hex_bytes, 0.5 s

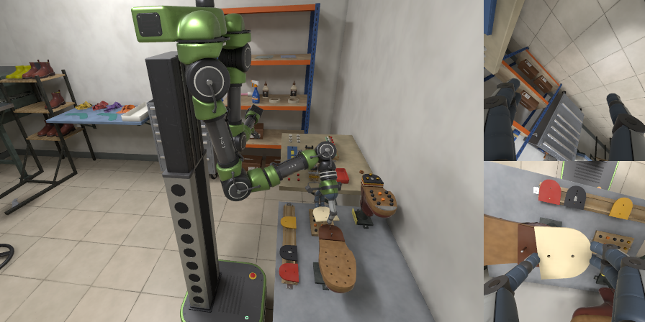R 297 664 780, 0 100 1, -14 -1 99, 73, tips 0 -45 145, 12 45 146, -12 44 146. L 21 698 1534, 6 88 47, -79 33 -51, 126, tips 0 75 145, 12 -74 147, -12 -74 147. Base. Camera 1703, -2 48 88, 100 3 0

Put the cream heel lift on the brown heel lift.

7CC6338CB7E78039A189E8008008008008008008008008008018027FC800800800000800800800800800800800800800800800800
